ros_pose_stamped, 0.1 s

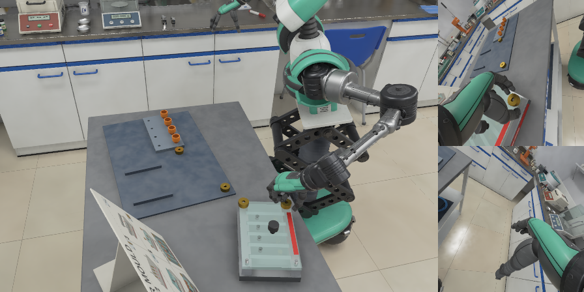R 390 -308 207, 0 0 -100, 100 0 0, 96, tips 15 -12 123, 21 106 124, 4 106 125, -13 107 122, -28 104 102. L 206 618 72, 0 -1 -100, -80 60 0, 40, tips 15 -19 124, 24 -75 126, 6 -74 125, -10 -40 66, -21 -39 59. Base. Camera 398 1369 844, 0 -79 -61, -100 -2 3
right_pose: {position: {x: 0.3898, y: -0.3084, z: 0.2066}, orientation: {x: 0.707, y: 0.707, z: 0.000, w: 0.000}}
right_gripper: {position: 0.0960}
right_thumb: {thumb_x: 0.0150, thumb_y: -0.0120, thumb_z: 0.1231}
right_index: {index_x: 0.0211, index_y: 0.1056, index_z: 0.1242}
right_middle: {middle_x: 0.0040, middle_y: 0.1063, middle_z: 0.1253}
right_ring: {ring_x: -0.0125, ring_y: 0.1067, ring_z: 0.1216}
right_little: {little_x: -0.0281, little_y: 0.1044, little_z: 0.1022}
left_pose: {position: {x: 0.2057, y: 0.6182, z: 0.0717}, orientation: {x: 0.448, y: -0.894, z: 0.003, w: 0.001}}
left_gripper: {position: 0.0403}
left_thumb: {thumb_x: 0.0147, thumb_y: -0.0192, thumb_z: 0.1244}
left_index: {index_x: 0.0240, index_y: -0.0747, index_z: 0.1257}
left_middle: {middle_x: 0.0061, middle_y: -0.0743, middle_z: 0.1249}
left_ring: {ring_x: -0.0095, ring_y: -0.0402, ring_z: 0.0657}
left_little: {little_x: -0.0214, little_y: -0.0386, little_z: 0.0595}
base: {forward: 0.0000, left: 0.0000, turn_left: 0.000}

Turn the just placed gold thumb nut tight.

left_pose: {position: {x: 0.2060, y: 0.6182, z: 0.0717}, orientation: {x: 0.448, y: -0.894, z: 0.002, w: 0.001}}
left_gripper: {position: 0.0270}
left_thumb: {thumb_x: 0.0147, thumb_y: -0.0272, thumb_z: 0.1244}
left_index: {index_x: 0.0240, index_y: -0.0657, index_z: 0.1257}
left_middle: {middle_x: 0.0060, middle_y: -0.0663, middle_z: 0.1259}
left_ring: {ring_x: -0.0095, ring_y: -0.0404, ring_z: 0.0657}
left_little: {little_x: -0.0210, little_y: -0.0378, little_z: 0.0595}
